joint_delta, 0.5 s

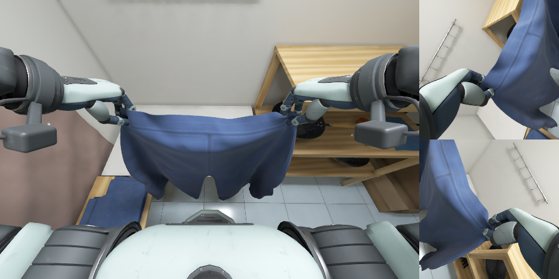R joints 165 55 87 131 80 -41 -27, 310 -165 554, -1 -1 -100, 90 43 -1, 0, tips 15 42 101, 20 53 107, 5 50 106, -10 43 103. L joints 167 56 85 131 80 -41 -28, 308 176 553, -1 1 -100, -90 44 1, 0, tips 14 -44 99, 20 -51 105, 5 -48 105, -10 -43 102. Torso joints 797. Base. Head 0 57. Camera 128 3 776, 54 0 -84, 0 -100 0

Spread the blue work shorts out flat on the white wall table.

R501500500499501499500500t504529479i497471485m499486493r500500500 L501500500499500499499500t504476483i496525487m498512493 B500500500 E501500
